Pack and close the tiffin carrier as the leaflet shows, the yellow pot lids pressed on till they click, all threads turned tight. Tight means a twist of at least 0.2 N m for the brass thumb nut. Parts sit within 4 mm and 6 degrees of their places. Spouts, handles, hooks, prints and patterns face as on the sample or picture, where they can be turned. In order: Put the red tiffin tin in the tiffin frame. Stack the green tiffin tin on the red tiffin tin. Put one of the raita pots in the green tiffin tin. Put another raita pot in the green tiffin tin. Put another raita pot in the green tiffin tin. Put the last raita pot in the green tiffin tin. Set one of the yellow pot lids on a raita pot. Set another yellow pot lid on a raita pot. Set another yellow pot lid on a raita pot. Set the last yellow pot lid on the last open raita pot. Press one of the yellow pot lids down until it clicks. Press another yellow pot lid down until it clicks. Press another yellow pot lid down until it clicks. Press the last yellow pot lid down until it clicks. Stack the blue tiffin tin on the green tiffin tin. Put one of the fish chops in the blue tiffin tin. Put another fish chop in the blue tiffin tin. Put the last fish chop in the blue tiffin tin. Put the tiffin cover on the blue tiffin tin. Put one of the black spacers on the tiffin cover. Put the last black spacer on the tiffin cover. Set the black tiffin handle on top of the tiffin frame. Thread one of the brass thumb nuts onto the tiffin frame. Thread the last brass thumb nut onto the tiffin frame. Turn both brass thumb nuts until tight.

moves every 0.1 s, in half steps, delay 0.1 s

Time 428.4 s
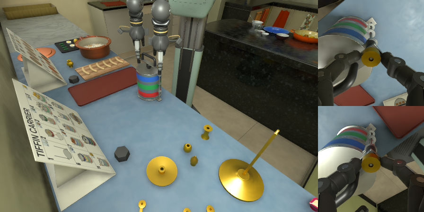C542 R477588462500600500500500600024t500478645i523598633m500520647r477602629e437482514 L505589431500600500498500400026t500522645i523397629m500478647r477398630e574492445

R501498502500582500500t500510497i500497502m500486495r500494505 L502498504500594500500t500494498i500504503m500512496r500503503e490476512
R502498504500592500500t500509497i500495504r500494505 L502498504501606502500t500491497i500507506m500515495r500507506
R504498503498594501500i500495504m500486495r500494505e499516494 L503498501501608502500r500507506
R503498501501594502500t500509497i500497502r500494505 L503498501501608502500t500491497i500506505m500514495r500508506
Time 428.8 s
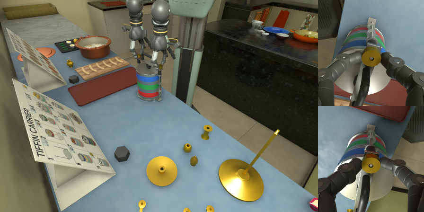C542 R477589462500600500558500582022t500479645i523592638m500519646r477597634e435486515 L505589432500600500434500425022t500521644i523402633m500482646r477402634e573487447

R503498501500594500500i500498501r500493505 L503496501499610503500i500506505e484468520
R501498502500594500500i500498501r500493505 L502496499499610503500i500507505r500504503
R501498502500588500500i500497502r500493504e498512496 L503496501500602500500r500504503e490490510
R501498502500556500500i500495503r500493504 L503498501500564500500
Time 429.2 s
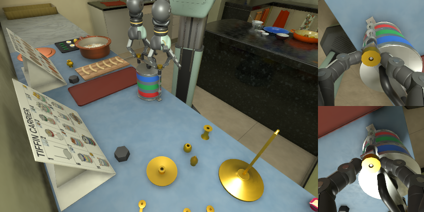C542 R477589462500600500599500517021t500480644i523589640m500519646r477589640e434490514 L505589432500600500400500506021t500520644i523411640m500481646r477409639e570480451

hold
Ri500498501r500494503 L502498504500504500500
R501496502500500500500i500498501
L502498504
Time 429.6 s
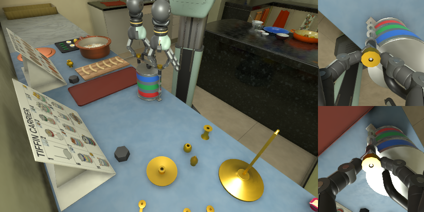C542 R477589462500600500600500509021t500480644i523585642m500519646r477583643e434490515 L505589431500600500401500515022t500521645i523414642m500481646r477412641e570480451

Rt500506498m500489497r500498501 Lt500494498i500498499m500511497
Rt500502499i500501500m500496499r500501500 Lt500498499i500499500m500504499
Rt500499500m500500499r500502499 Lt500501500m500499500
Rm500500499
Rt500499500m500500499 Lt500501500m500499500
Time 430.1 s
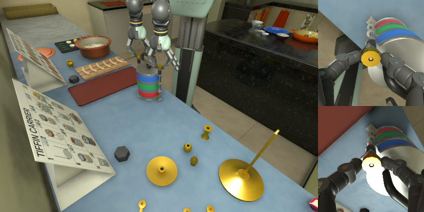C542 R477588462500600500600500509024t500479645i523586642m500521646r477582643e434490515 L505589432500600500401500515024t500522645i523414642m500480646r477412641e570480451

Rt500499500i500501499m500501500 Lt500501500
Rt500497500i500502498m500501500 Lt500503500i500498499m500499500r500499499
Rt500498500 Lt500502500
R504500503500494500500i500503498 L503498501500494500500m500499499
R504500503500456500500i500502499 L503498501500458500500
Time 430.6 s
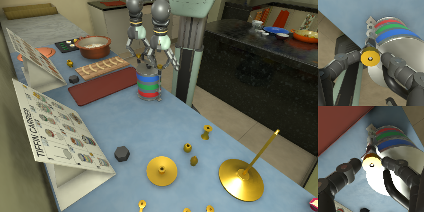C542 R477588462500600500600500508028t500477645i523583643m500522646r477583643e434490515 L505589432500600500401500516028t500524645i523414642m500478646r477413642e570480451

R503498501500416500500t500499500i500505497r500505497 L504498503500418500500
R504496500498398501500i500512492m500501500r500512492e512482496 L504500503498400501500
R503498501498396501500t500499500i500510493r500513491 L503500501498398501500i500495497m500500501r500494496
R504498503500396500500t500499500i500513490r500512492 L503498501500398500500t500501500i500492495m500499501r500489492
